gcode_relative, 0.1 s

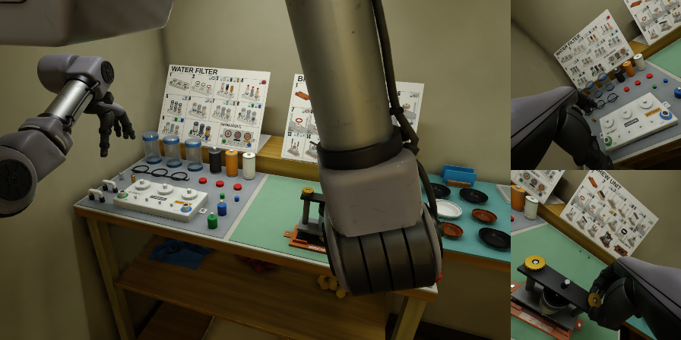R 416 -388 153, 0 0 -100, 98 -20 0, 17, tips 10 31 123, 22 63 124, 5 63 125, -12 41 57, -27 39 52. L 436 224 236, 0 0 -100, -100 0 0, 96, tips 15 12 123, 26 -105 124, 5 -106 125, -16 -106 122, -40 -102 103. Base. Camera -264 -261 569, 87 15 -47, 18 -98 1

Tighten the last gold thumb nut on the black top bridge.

T1 G91 G1 X0.0 Y0.0 Z0.0 A-0.3 B-0.1 C-2.3 S2.5
